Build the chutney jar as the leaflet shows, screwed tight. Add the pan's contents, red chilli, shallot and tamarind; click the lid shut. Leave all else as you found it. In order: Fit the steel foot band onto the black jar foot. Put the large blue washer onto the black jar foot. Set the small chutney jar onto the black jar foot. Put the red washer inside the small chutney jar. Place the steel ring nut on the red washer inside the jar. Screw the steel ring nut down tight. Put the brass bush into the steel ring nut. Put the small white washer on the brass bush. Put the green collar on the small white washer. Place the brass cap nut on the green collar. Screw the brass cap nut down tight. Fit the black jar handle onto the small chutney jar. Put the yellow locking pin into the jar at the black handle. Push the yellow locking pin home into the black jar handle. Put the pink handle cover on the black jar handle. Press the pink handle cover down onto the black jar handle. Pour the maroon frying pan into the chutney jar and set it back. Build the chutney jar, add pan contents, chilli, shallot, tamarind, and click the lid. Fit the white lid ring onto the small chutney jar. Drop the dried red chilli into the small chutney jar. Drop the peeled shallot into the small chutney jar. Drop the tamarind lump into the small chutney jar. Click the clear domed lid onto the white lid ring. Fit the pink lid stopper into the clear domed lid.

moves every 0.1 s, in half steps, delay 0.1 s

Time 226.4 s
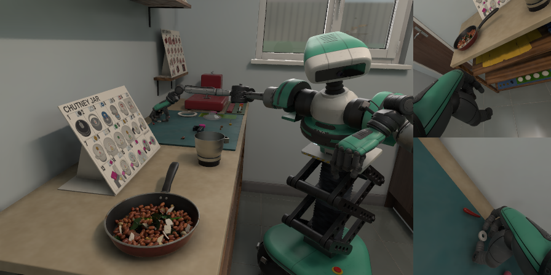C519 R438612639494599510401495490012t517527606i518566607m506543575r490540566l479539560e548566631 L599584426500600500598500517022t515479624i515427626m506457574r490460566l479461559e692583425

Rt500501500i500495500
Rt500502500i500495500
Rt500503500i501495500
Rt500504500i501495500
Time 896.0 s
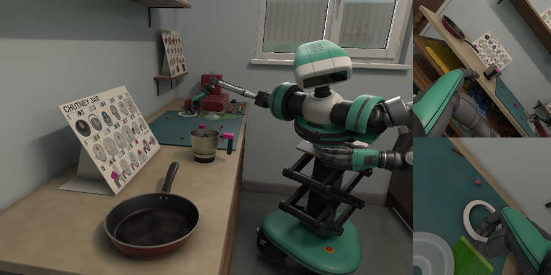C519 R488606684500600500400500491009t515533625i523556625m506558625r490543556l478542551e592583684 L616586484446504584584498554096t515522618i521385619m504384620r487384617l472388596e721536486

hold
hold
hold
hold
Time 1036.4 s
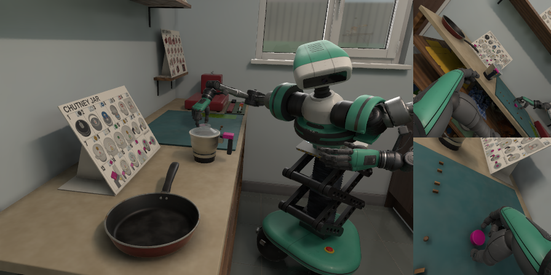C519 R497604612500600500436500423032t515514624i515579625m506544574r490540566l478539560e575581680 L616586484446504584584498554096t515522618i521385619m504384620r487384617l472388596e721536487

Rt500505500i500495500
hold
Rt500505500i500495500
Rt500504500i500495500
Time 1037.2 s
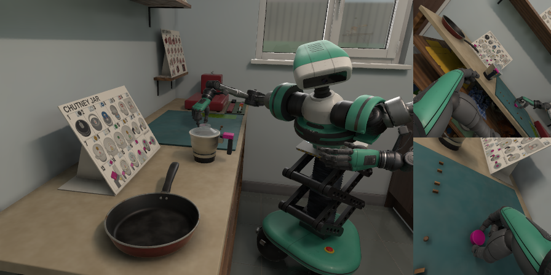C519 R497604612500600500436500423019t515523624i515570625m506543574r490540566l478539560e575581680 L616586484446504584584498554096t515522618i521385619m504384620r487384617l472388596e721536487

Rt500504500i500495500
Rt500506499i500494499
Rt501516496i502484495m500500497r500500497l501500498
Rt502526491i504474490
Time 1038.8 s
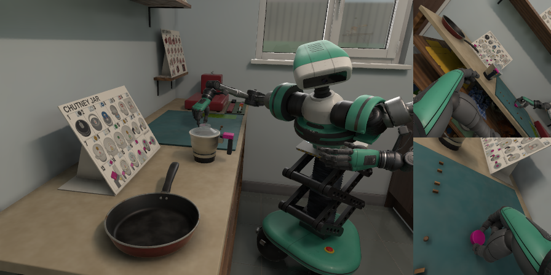C519 R497604612500600500436500423014t515526624i515566625m506544564r490541557l479540552e575581680 L616586484446504584584498554096t515522618i521385619m504384620r487384617l472388596e721536487

hold
Rr500502499l500501499
hold
hold
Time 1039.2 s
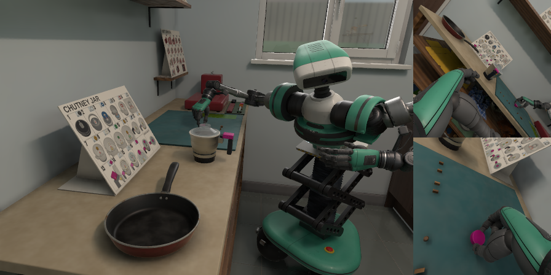C519 R497604612500600500436500423015t515526624i515566625m506545563r490543556l478542551e575581680 L616586484446504584584498554096t515522618i521385619m504384620r487384617l472388596e721536487

hold
hold
hold
hold
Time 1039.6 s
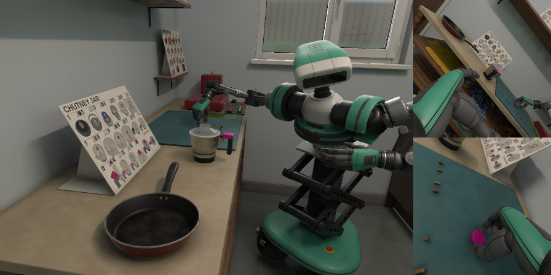C519 R497604612500600500436500423015t515526624i515566625m506545563r490543556l478542551e575581680 L616586484446504584584498554096t515522618i521385619m504384620r487384617l472388596e721536487

hold
hold
hold
hold
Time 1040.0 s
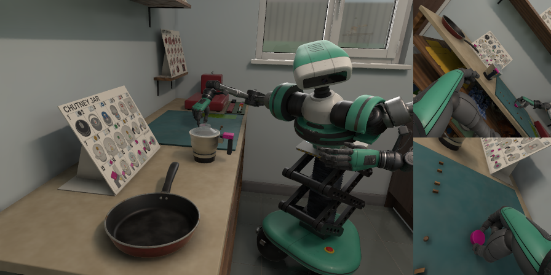C519 R497604612500600500436500423015t515526624i515566625m506545563r490543556l478542551e575581680 L616586484446504584584498554096t515522618i521385619m504384620r487384617l472388596e721536487

hold
hold
hold
hold
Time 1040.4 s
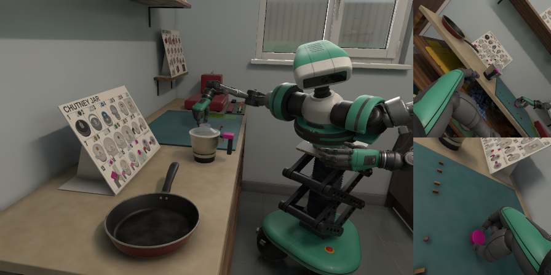C519 R497604612500600500436500423015t515526624i515566625m506545563r490543556l478542551e575581680 L616586484446504584584498554096t515522618i521385619m504384620r487384617l472388596e721536487

hold
hold
hold
hold
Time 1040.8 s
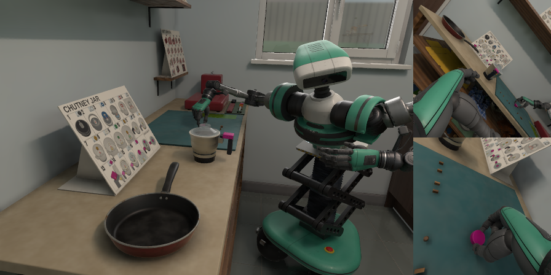C519 R497604612500600500436500423015t515526624i515566625m506545563r490543556l478542551e575581680 L616586484446504584584498554096t515522618i521385619m504384620r487384617l472388596e721536487

hold
hold
hold
hold
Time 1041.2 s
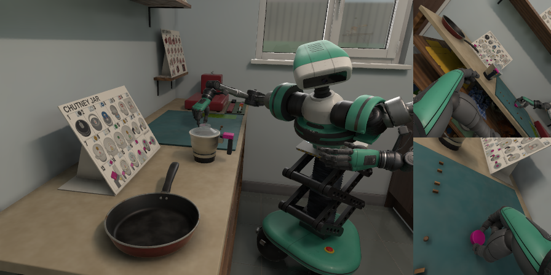C519 R497604612500600500436500423015t515526624i515566625m506545563r490543556l478542551e575581680 L616586484446504584584498554096t515522618i521385619m504384620r487384617l472388596e721536487

hold
hold
hold
hold
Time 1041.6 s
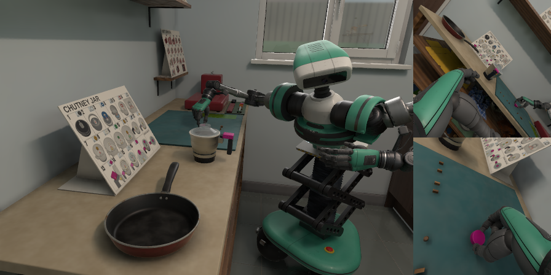C519 R497604612500600500436500423015t515526624i515566625m506545563r490543556l478542551e575581680 L616586484446504584584498554096t515522618i521385619m504384620r487384617l472388596e721536487

hold
hold
hold
hold
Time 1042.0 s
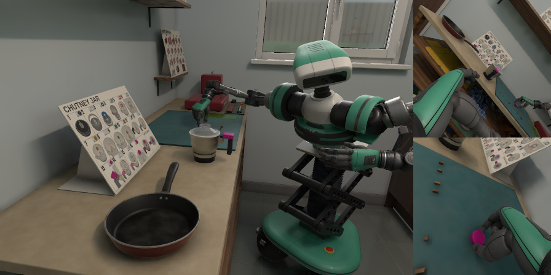C519 R497604612500600500436500423015t515526624i515566625m506545563r490543556l478542551e575581680 L616586484446504584584498554096t515522618i521385619m504384620r487384617l472388596e721536487

hold
hold
hold
hold
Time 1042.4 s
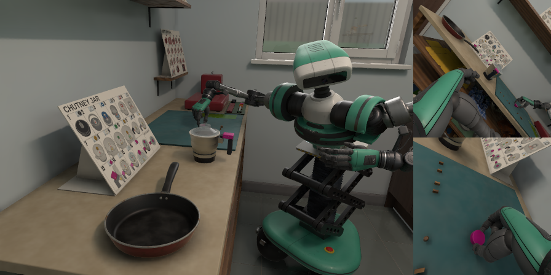C519 R497604612500600500436500423015t515526624i515566625m506545563r490543556l478542551e575581680 L616586484446504584584498554096t515522618i521385619m504384620r487384617l472388596e721536487

hold
hold
hold
hold
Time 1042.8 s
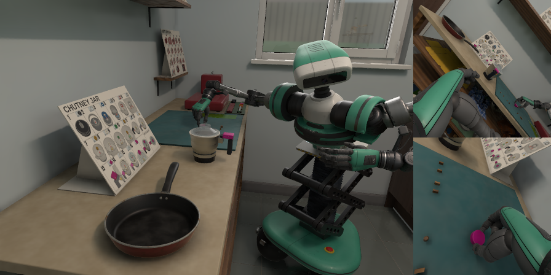C519 R497604612500600500436500423015t515526624i515566625m506545563r490543556l478542551e575581680 L616586484446504584584498554096t515522618i521385619m504384620r487384617l472388596e721536487

R502484498
R503468490
R507456465
R511450439
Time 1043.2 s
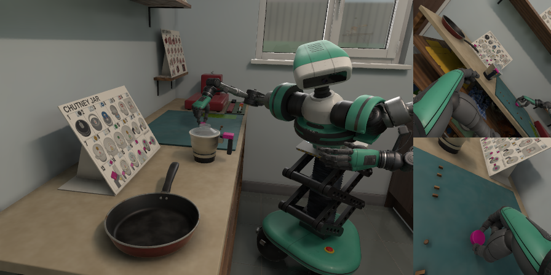C519 R498600610500600500436499423015t515526624i515566625m506545563r490543556l478542551e574580679 L616586484446504584584498554096t515522618i521385619m504384620r487384617l472388596e721536487

R514446423502500500500
R515446418
R515444418
R515444418
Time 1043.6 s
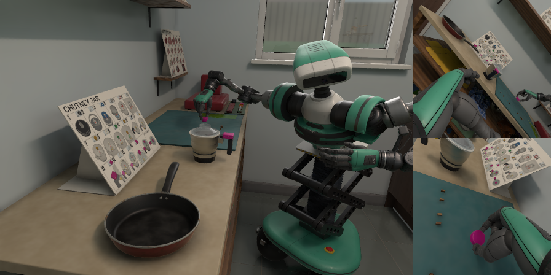C519 R501589594500600500436500423015t515526624i515566625m506545563r490543556l478542551e564575674 L616586484446504584584498554096t515522618i521385619m504384620r487384617l472388596e721536487

R515444418
R515446416
R515446418
R515444418e451458442
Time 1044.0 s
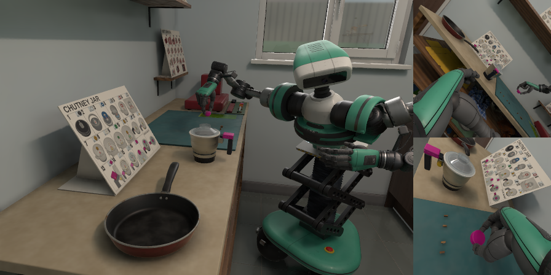C519 R504577576500600500436500423015t515526624i515566625m506545563r490543556l478542551e553565665 L616586484446504584584498554096t515522618i521385619m504384620r487384617l472388596e721536487

R514446423
R512454427
R509460443
R509472461
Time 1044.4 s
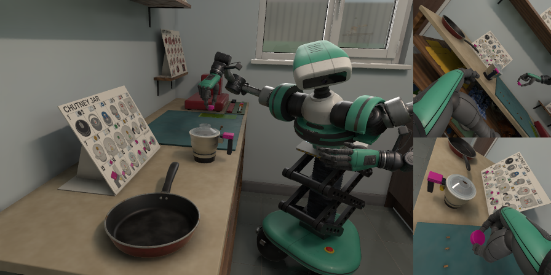C519 R506567560500600500436500423015t515526624i515566625m506545563r490543556l478542551e544556653 L616586484446504584584498554096t515522618i521385619m504384620r487384617l472388596e721536487

R508480471
R504484476
R503490486
hold
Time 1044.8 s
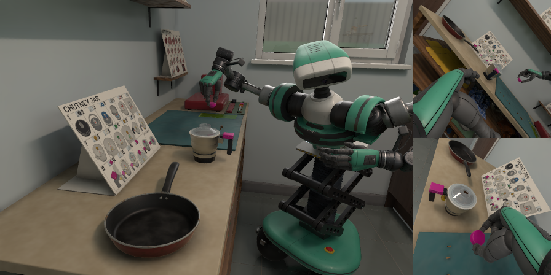C519 R508563554500600500436500423015t515526624i515566625m506545563r490543556l478542551e541552647 L616586484446504584584498554096t515522618i521385619m504384620r487384617l472388596e721536487

hold
hold
hold
hold
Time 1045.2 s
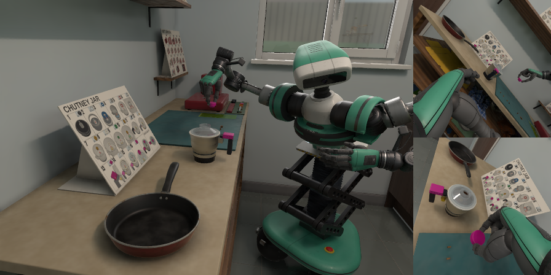C519 R508562554500600500436500423015t515526624i515566625m506545563r490543556l478542551e541551646 L616586484446504584584498554096t515522618i521385619m504384620r487384617l472388596e721536487

B504504500
B512512500
B521520500
B528527500
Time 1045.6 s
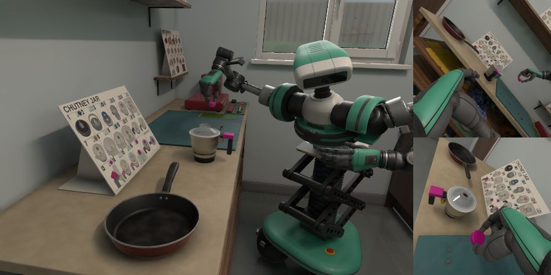C519 R507562550500600499436499423015t515526624i515566625m506545563r490543556l478542551e541551643 L615585480446504584584498554096t515522618i521385619m504384620r487384617l472388596e721536484

B532532500
B535535500
B536535500
B534534500
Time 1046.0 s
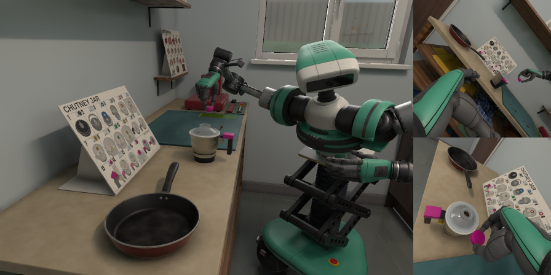C519 R504562530500600500436500423015t515526624i515566625m506545563r490543556l478542551e538551625 L612586460446504584584498554096t515522618i521385619m504384620r487384617l472388596e718536466

B530530501
B524524501
B517516500
B509508500
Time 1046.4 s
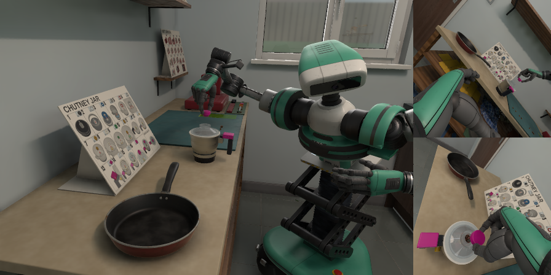C519 R501563512500600500436500423015t515526624i515566625m506545563r490543556l478542551e535551607 L609586443446504584584497554096t515522618i521385619m504384620r487384617l472388596e715536448

hold
hold
hold
hold
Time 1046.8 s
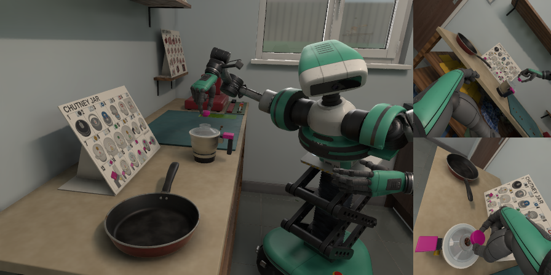C519 R501562512500600500436500423015t515526624i515566625m506545563r490543556l478542551e534551604 L609586442446504584584498554096t515522618i521385619m504384620r487384617l472388596e714536445

hold
hold
hold
hold
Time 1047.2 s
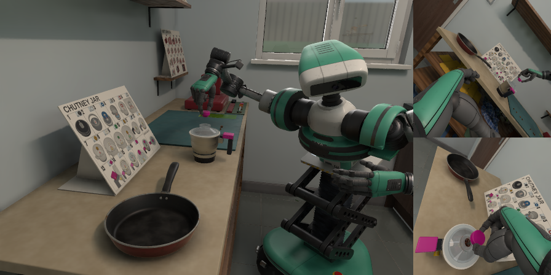C519 R501562511500600500436500423015t515526624i515566625m506545563r490543556l478542551e534551604 L609586442446504584584498554096t515522618i521385619m504384620r487384617l472388596e714536445

hold
hold
hold
hold
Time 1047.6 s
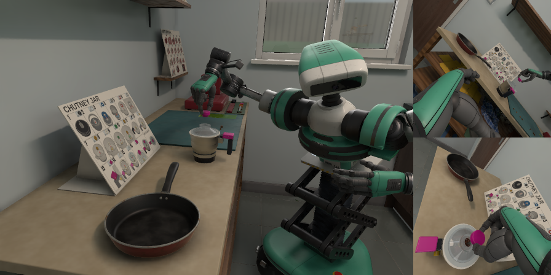C519 R501562511500600500436500423015t515526624i515566625m506545563r490543556l478542551e534551604 L609586442446504584584498554096t515522618i521385619m504384620r487384617l472388596e714536445

hold
hold
hold
hold
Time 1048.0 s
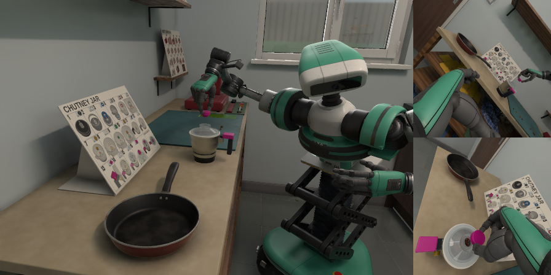C519 R501562511500600500436500423015t515526624i515566625m506545563r490543556l478542551e534551604 L609586442446504584584498554096t515522618i521385619m504384620r487384617l472388596e714536445

hold
hold
hold
hold
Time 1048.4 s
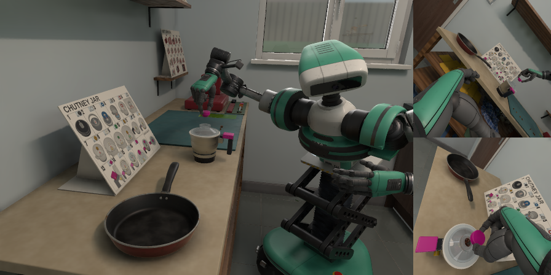C519 R501562511500600500436500423015t515526624i515566625m506545563r490543556l478542551e534551604 L609586442446504584584498554096t515522618i521385619m504384620r487384617l472388596e714536445

hold
hold
hold
hold
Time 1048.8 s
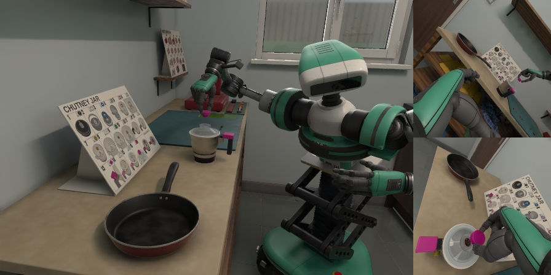C519 R501562511500600500436500423015t515526624i515566625m506545563r490543556l478542551e534551604 L609586442446504584584498554096t515522618i521385619m504384620r487384617l472388596e714536445

hold
hold
hold
hold
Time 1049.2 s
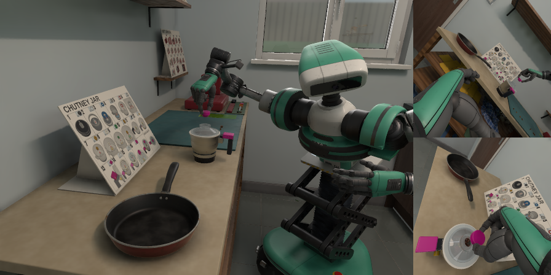C519 R501562511500600500436500423015t515526624i515566625m506545563r490543556l478542551e534551604 L609586442446504584584498554096t515522618i521385619m504384620r487384617l472388596e714536445

hold
hold
hold
hold
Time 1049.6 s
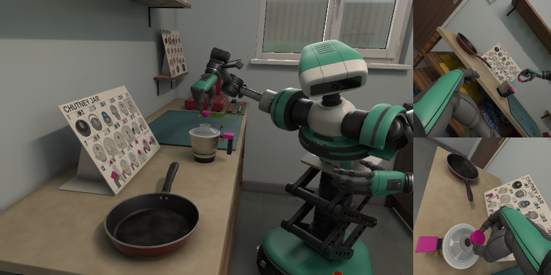C519 R501562511500600500436500423015t515526624i515566625m506545563r490543556l478542551e534551604 L609586442446504584584498554096t515522618i521385619m504384620r487384617l472388596e714536445

hold
hold
hold
hold
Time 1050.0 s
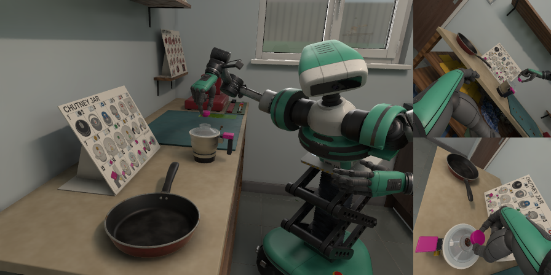C519 R501562511500600500436500423015t515526624i515566625m506545563r490543556l478542551e534551604 L609586442446504584584498554096t515522618i521385619m504384620r487384617l472388596e714536445

hold
hold
hold
hold
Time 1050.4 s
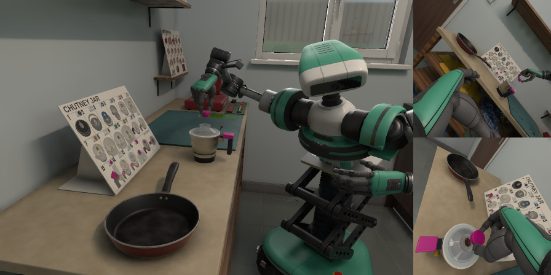C519 R501562511500600500436500423015t515526624i515566625m506545563r490543556l478542551e534551604 L609586442446504584584498554096t515522618i521385619m504384620r487384617l472388596e714536445

hold
hold
hold
hold
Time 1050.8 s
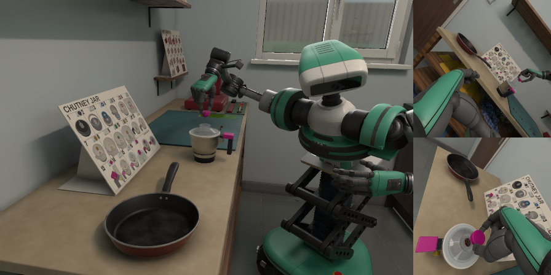C519 R501562511500600500436500423015t515526624i515566625m506545563r490543556l478542551e534551604 L609586442446504584584498554096t515522618i521385619m504384620r487384617l472388596e714536445

hold
hold
hold
hold
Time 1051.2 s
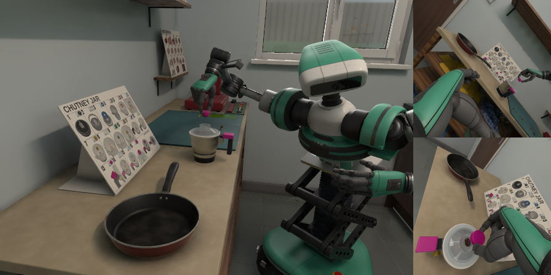C519 R501562511500600500436500423015t515526624i515566625m506545563r490543556l478542551e534551604 L609586442446504584584498554096t515522618i521385619m504384620r487384617l472388596e714536445

hold
hold
hold
hold
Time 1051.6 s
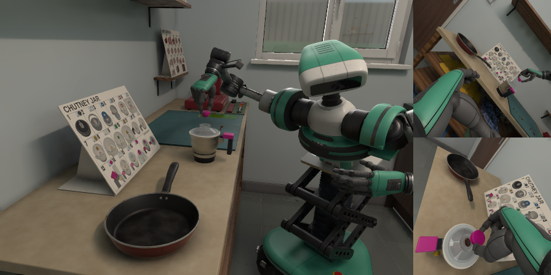C519 R501562511500600500436500423015t515526624i515566625m506545563r490543556l478542551e534551604 L609586442446504584584498554096t515522618i521385619m504384620r487384617l472388596e714536445

hold
hold
hold
hold
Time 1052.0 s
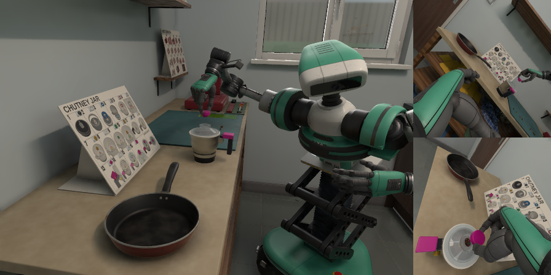C519 R501562511500600500436500423015t515526624i515566625m506545563r490543556l478542551e534551604 L609586442446504584584498554096t515522618i521385619m504384620r487384617l472388596e714536445

hold
hold
hold
hold
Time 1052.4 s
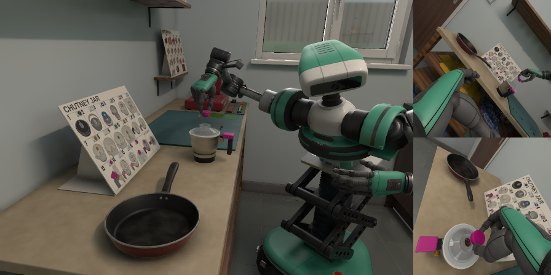C519 R501562511500600500436500423015t515526624i515566625m506545563r490543556l478542551e534551604 L609586442446504584584498554096t515522618i521385619m504384620r487384617l472388596e714536445

hold
hold
hold
hold
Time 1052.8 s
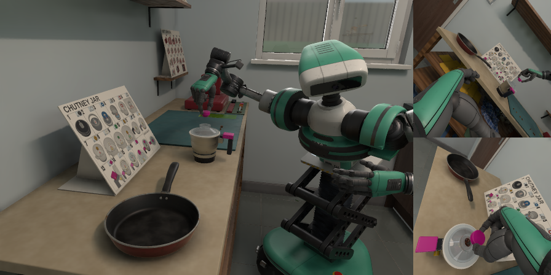C519 R501562511500600500436500423015t515526624i515566625m506545563r490543556l478542551e534551604 L609586442446504584584498554096t515522618i521385619m504384620r487384617l472388596e714536445

hold
hold
hold
hold
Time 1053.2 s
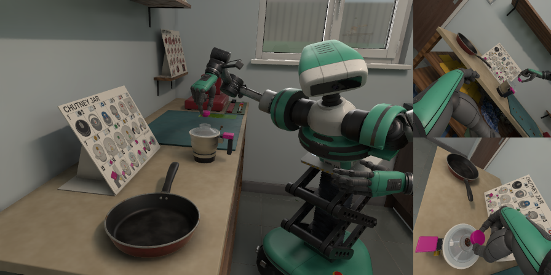C519 R501562511500600500436500423015t515526624i515566625m506545563r490543556l478542551e534551604 L609586442446504584584498554096t515522618i521385619m504384620r487384617l472388596e714536445

hold
R500502500
R500504500
R500508502
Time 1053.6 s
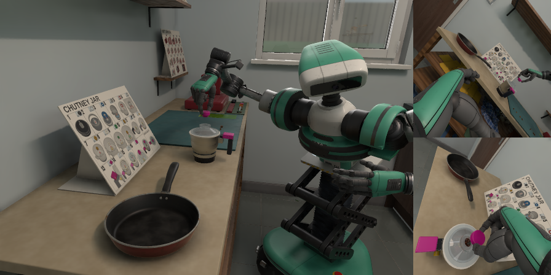C519 R501563511500600500436500423015t515526624i515566625m506545563r490543556l478542551e534551604 L609586442446504584584498554096t515522618i521385619m504384620r487384617l472388596e714536445

R500510502
R500510502
R502510500500500502500
R502510500
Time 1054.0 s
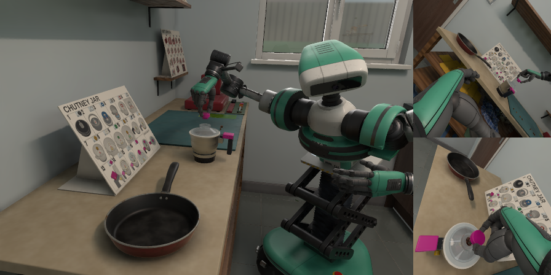C519 R501565512500600500436500423015t515526624i515566625m506545563r490543556l478542551e534552605 L609586442446504584584498554096t515522618i521385619m504384620r487384617l472388596e714536445

R500510500
R500510500
R500512502
R500512502
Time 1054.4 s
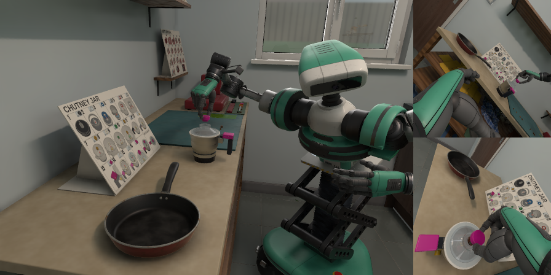C519 R501567512499600500436499423015t515526624i515566625m506545563r490543556l478542551e535553606 L609586442446504584584498554096t515522618i521385619m504384620r487384617l472388596e714536445

R500510502
R500510500
R500510500
R500512500
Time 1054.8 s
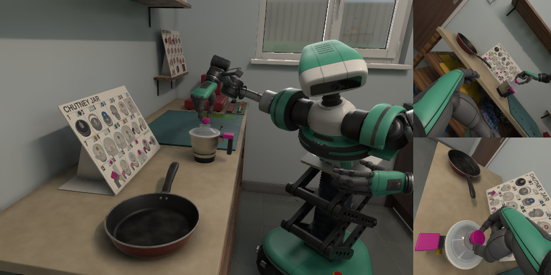C519 R501570512499600500436499423015t515526624i515566625m506545563r490543556l478542551e535554607 L609586442446504584584498554096t515522618i521385619m504384620r487384617l472388596e714536445

R500510500
R502508500
R502506500500500502500
R500504500
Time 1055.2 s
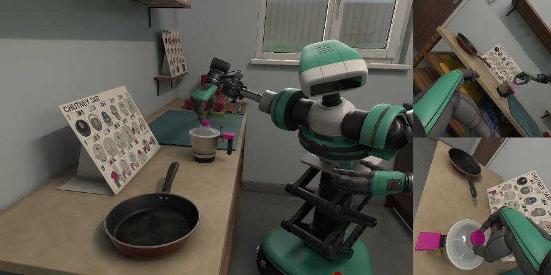C519 R501572512499600500436499423015t515526624i515566625m506545563r490543556l478542551e535555607 L609586442446504584584498554096t515522618i521385619m504384620r487384617l472388596e714536445

R500504500
R500504500
R500504500
hold
